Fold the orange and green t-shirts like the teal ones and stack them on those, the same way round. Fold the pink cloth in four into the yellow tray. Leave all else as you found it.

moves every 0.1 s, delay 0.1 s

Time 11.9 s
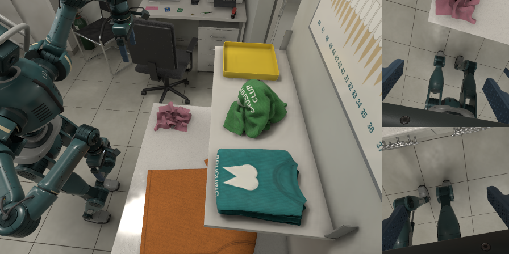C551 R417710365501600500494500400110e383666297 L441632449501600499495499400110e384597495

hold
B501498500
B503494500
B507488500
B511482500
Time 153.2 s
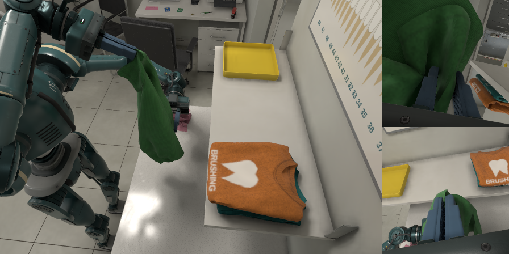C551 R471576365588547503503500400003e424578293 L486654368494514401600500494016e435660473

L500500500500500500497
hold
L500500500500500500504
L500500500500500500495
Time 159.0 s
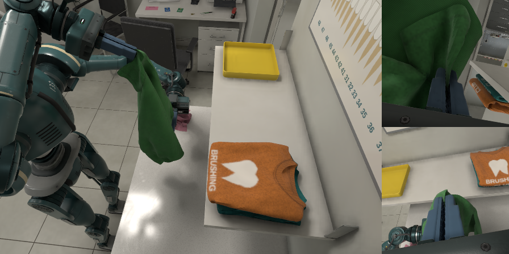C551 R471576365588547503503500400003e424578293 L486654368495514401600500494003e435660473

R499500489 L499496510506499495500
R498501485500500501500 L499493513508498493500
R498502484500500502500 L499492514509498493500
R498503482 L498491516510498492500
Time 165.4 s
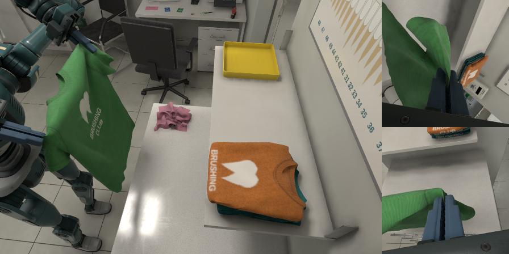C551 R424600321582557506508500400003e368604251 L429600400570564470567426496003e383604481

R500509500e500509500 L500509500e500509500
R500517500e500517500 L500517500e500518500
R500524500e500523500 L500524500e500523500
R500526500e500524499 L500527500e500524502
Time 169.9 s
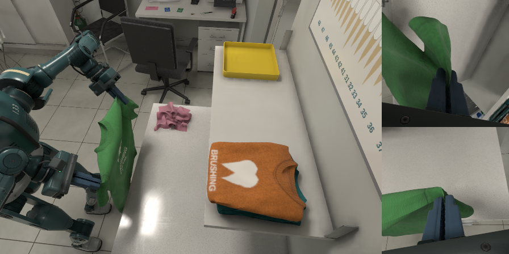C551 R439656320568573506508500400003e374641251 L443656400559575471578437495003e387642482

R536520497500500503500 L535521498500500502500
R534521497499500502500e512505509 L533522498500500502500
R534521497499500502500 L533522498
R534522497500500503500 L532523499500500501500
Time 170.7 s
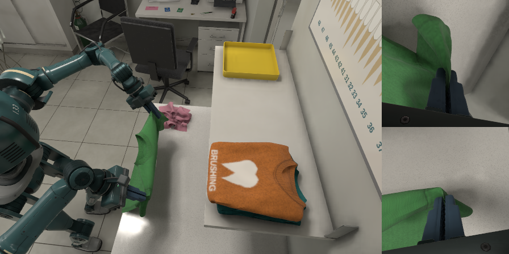C551 R469675318561579505508500400003e386648260 L472675398554579471582443495003e398651472

R530522498 L528523498500500501500
R528522498500500502500 L527523498500500501500
R527522497 L526522499
R526522498500500501500 L524522499500500500500
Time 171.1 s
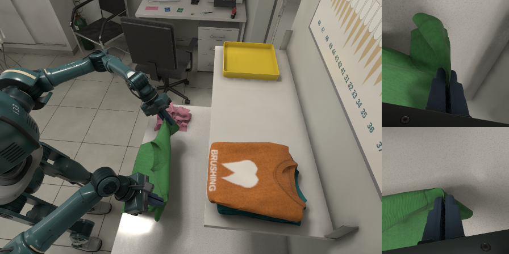C551 R482684317558582504508500400003e392651267 L484684397552580471583445495003e403655466

R525522498500500501500 L523522499
R523521498500500501500 L521521498500500500500
R521520498500500501500 L520520499
R519518499500500501500 L518519499
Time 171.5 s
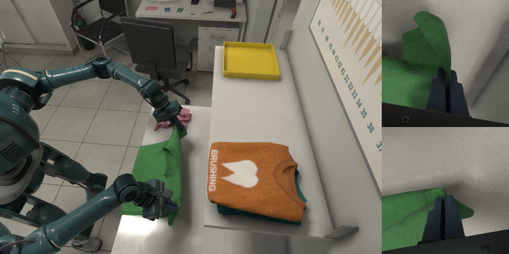C551 R492694316556583504508500400003e397655274 L494694397552581471583445495003e406659459

R517517499 L516517499500500500500
R516516499500500501500 L514515499
R514513499 L512513499
R508507500 L508508500500500500500
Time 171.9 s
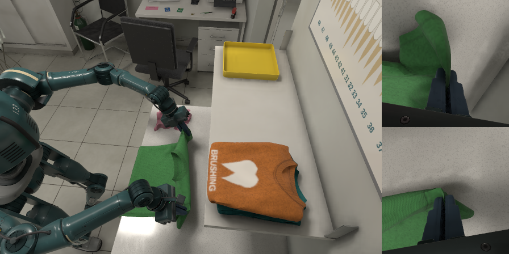C551 R499701316554584505508500400003e401659282 L501701396551581471584445495003e409662452

R502503500
hold
hold
hold
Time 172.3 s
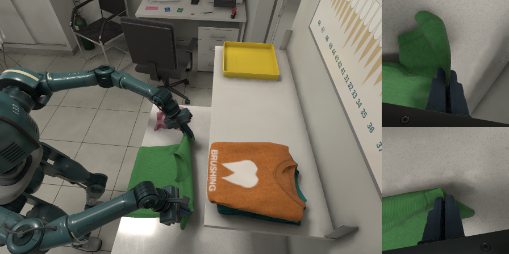C551 R501703316554584504508500400003e402659285 L503703396551581471584445495003e409663450

L500500500
hold
hold
hold
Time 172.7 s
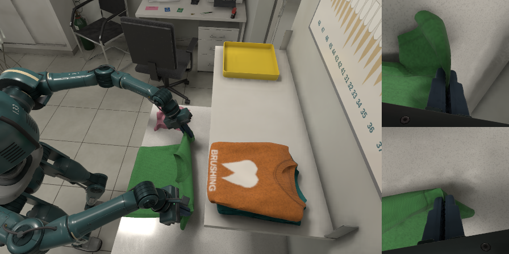C551 R501703316554584504508500400003e402659285 L503703396551581471583445495003e409663450

hold
hold
hold
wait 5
R499500500 L498500500 B502500500
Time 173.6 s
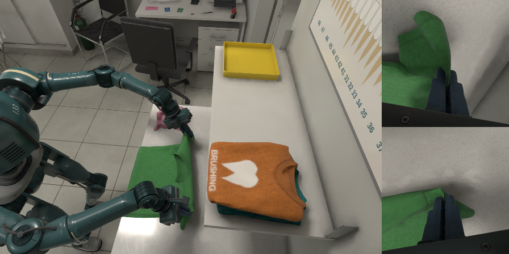C551 R501703316554584504508500400003e402659285 L503703396551581471583445495003e409663450

R497500500 L497500501 B503500500
R496500500 L496500501500500501500 B505500500
R494500500 L494500501 B506500500
R493500500 L493500501 B507499500
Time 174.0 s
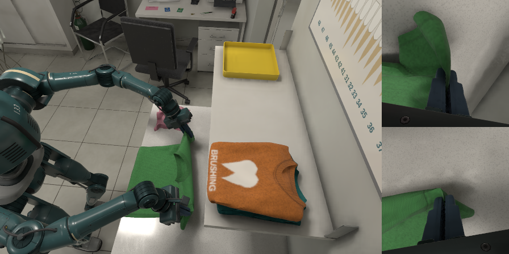C551 R502703316554584504508500400003e402659283 L503703397551581471584446495003e410663451

R492500500 L492501501 B508499500
R490500501 L490500501 B510499500
R489500501 L489500501 B511500500
R488501502 L488500502 B512499500
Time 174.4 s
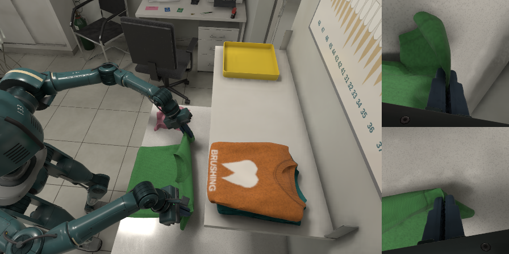C551 R501703316554584504508500400003e404659279 L503703396551581471584446495003e412663454

R487500501 L487500502e495495513 B513499500
R486500502 L486500502e495495513 B514499500
R485500501 L485500502e494499513 B515499500
R484500502 L485500503 B516499500
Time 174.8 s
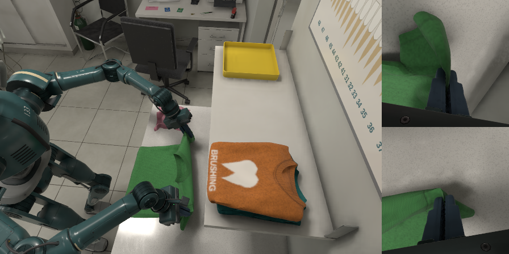C551 R501703316554584505508500400003e407660274 L503703396551581471584446495003e415662459

R483501502 L484500502 B517499500
R484501502 L484500501500500500500 B517499500
R484500502 L483500502 B517499500
R483499502 L482500502 B517499500
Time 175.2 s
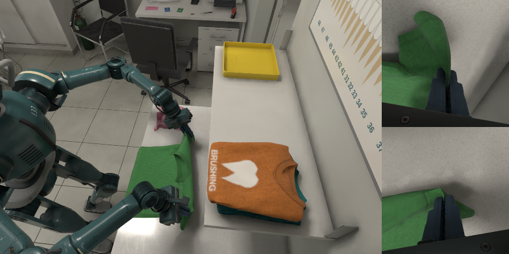C551 R502703316554584505508500400003e411659268 L503703396551581471584446495003e419662463

R482500502 L482500502 B517499500
R483500502 L483501503 B517499500
R483500502 L484500502 B517499500
R484500502 L484500502 B517499500
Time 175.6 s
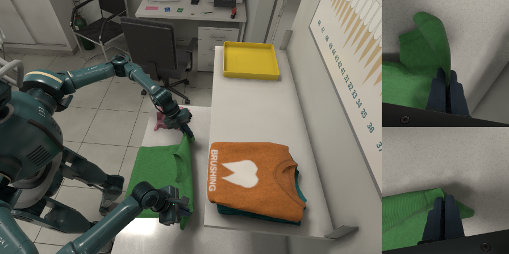C551 R501703316554584505508500400003e415659263 L503703396551581471584445495003e423662468

R484500502 L484500502 B517499500
R485500502 L484500502 B516499500
R485500502 L485500502 B515499500
R486500502 L486500502 B514499500
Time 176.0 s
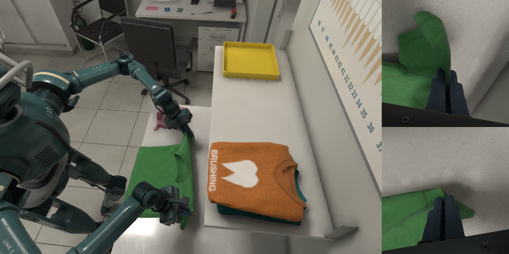C551 R502703316554584505508500400003e419659259 L503703396551581471584446495003e427662471

R487500502 L487500502 B514499500
R488500501 L488500502 B513500500
R489500501499500500500 L489500501 B511500500
R490500501 L490500501 B510499500
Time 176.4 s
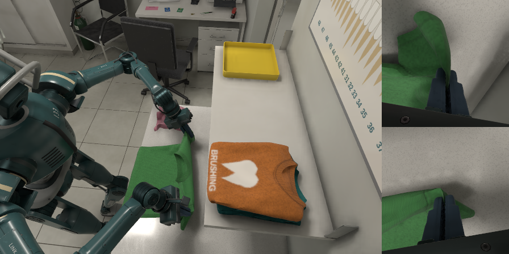C551 R502703316554584505508501400003e423659255 L503703396551581471584446495003e430662473

R491500501 L491499501 B509499500
R493500500 L493499500 B508499500
R494500501 L494500501 B506500500
R495500501 L496500501 B504500500
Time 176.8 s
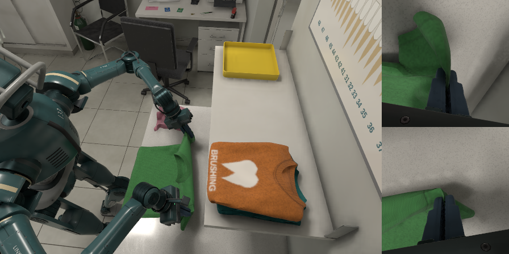C551 R502703316554584504508500400003e425659254 L503703396551581471584446495003e433662475

R497500500 L497500501 B503500500
L498500500
R500500500
hold
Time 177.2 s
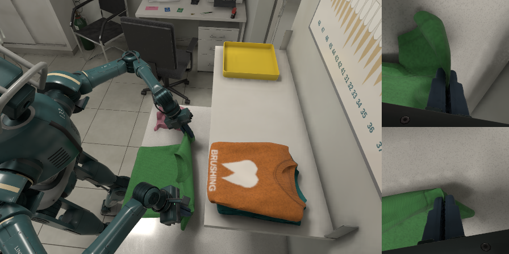C551 R502703316554584504508500400003e426659253 L503703396551581471584446495003e433662475

hold
R500500500
hold
hold
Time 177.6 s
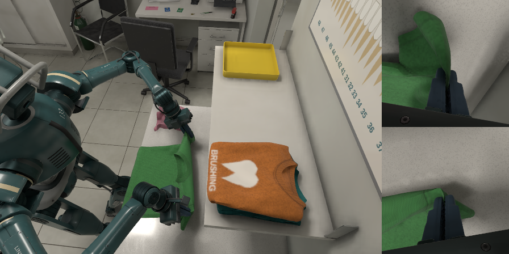C551 R502703316554584504508500400003e426659253 L503703396551581471584446495003e433662475

R501500500 L501500500
R505503499502500500500 L506503499499501500500
R511506498504500501500 L511507499497502501500
R515509497506500502500 L515509498496502502500
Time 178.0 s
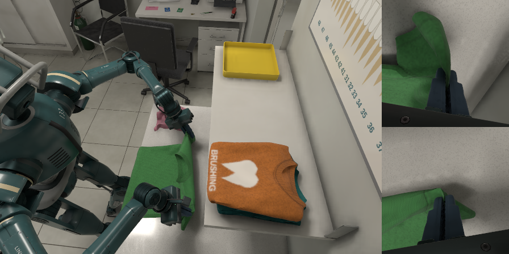C551 R503704316554584506508502400003e426659253 L505704396550581470584446495003e434662475

R518510498507500501500 L518510498495503502500
R520511498508500501500 L521511497494504501500
R523512497508500502500 L523512497494504501500
R525511497508500502500 L524512497494503502500
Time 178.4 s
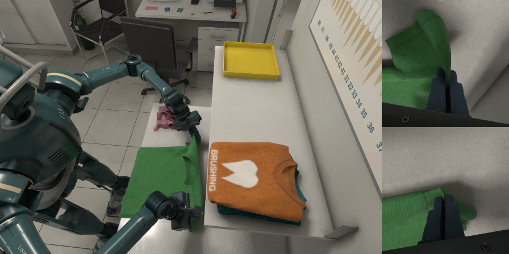C551 R510708315552584513508510401003e427662254 L511708395547580463585447495003e435665472

R525511497508500501500 L526511497494503502500
R526511497506500501500 L527511497496503501500
R527511497504500501500 L527511497497502501500
R528510497503500500500 L528511498498501501500
